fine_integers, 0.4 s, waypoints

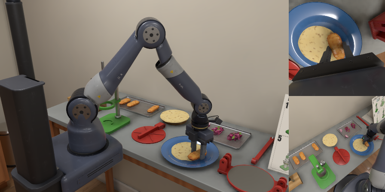R 364 -324 24, -1 0 -100, -25 -97 0, 38. Base. Camera -540 -811 690, 71 60 -37, 64 -77 -2
36354,-32406,2418,-31121,4034,127,3843,0,0,0

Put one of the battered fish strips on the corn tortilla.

36390,-32338,2229,-31149,4038,103,3637,1,9,0
